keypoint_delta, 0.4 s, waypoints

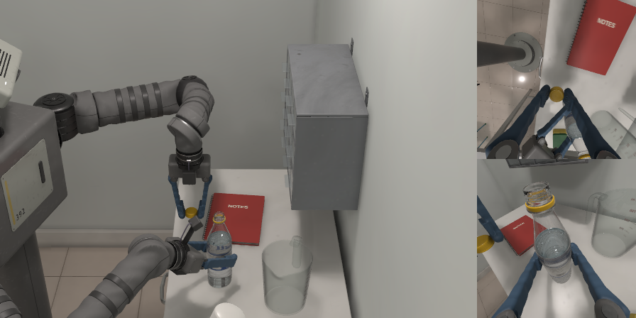R -40 1210 1363, 62 51 60, 70 0 -71, 55. L -115 1150 1455, -1 100 1, 100 1 1, 29. Camera 1299, 0 56 83, 100 0 0

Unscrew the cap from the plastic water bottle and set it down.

R499501501508498496499498503 L490600510470500497529500503
